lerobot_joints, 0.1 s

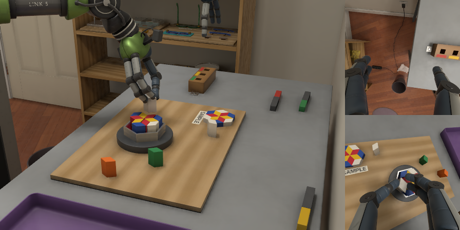R joints -45 -4 91 -7 -51 133, 453 26 115, 47 -33 -82, -19 -94 26, 12, tips 0 -15 145, 12 14 146, -12 15 147. L joints 51 25 64 27 -113 43, 433 584 147, 7 7 -99, 2 -100 -7, 126, tips 0 75 145, 12 -74 147, -12 -74 147. Torso joints 843. Camera 816 -798 491, -32 84 -43, 94 35 0
{"right_j1.pos": -44.9, "right_j2.pos": -3.6, "right_j3.pos": 91.3, "right_j4.pos": -6.7, "right_j5.pos": -50.8, "right_j6.pos": 133.5, "right_grip.pos": 10, "right_thumb_x.pos": 0.0, "right_thumb_y.pos": -14.7, "right_thumb_z.pos": 145.2, "right_index_x.pos": 11.5, "right_index_y.pos": 14.0, "right_index_z.pos": 146.2, "right_middle_x.pos": -11.5, "right_middle_y.pos": 14.9, "right_middle_z.pos": 147.1, "left_j1.pos": 51.3, "left_j2.pos": 24.8, "left_j3.pos": 63.9, "left_j4.pos": 27.0, "left_j5.pos": -113.2, "left_j6.pos": 43.3, "left_grip.pos": 100, "left_thumb_x.pos": 0.0, "left_thumb_y.pos": 75.2, "left_thumb_z.pos": 145.4, "left_index_x.pos": 11.5, "left_index_y.pos": -74.1, "left_index_z.pos": 146.5, "left_middle_x.pos": -11.5, "left_middle_y.pos": -74.1, "left_middle_z.pos": 146.5, "t1.pos": 843.3}

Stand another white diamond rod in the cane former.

{"right_j1.pos": -44.7, "right_j2.pos": -3.6, "right_j3.pos": 89.8, "right_j4.pos": -6.7, "right_j5.pos": -49.4, "right_j6.pos": 133.4, "right_grip.pos": 0, "right_thumb_x.pos": 0.0, "right_thumb_y.pos": -12.5, "right_thumb_z.pos": 144.6, "right_index_x.pos": 11.5, "right_index_y.pos": 13.9, "right_index_z.pos": 146.3, "right_middle_x.pos": -11.5, "right_middle_y.pos": 11.3, "right_middle_z.pos": 146.1, "left_j1.pos": 51.3, "left_j2.pos": 24.8, "left_j3.pos": 63.9, "left_j4.pos": 27.0, "left_j5.pos": -113.2, "left_j6.pos": 43.2, "left_grip.pos": 100, "left_thumb_x.pos": 0.0, "left_thumb_y.pos": 75.2, "left_thumb_z.pos": 145.4, "left_index_x.pos": 11.5, "left_index_y.pos": -74.1, "left_index_z.pos": 146.5, "left_middle_x.pos": -11.5, "left_middle_y.pos": -74.1, "left_middle_z.pos": 146.5, "t1.pos": 843.3}
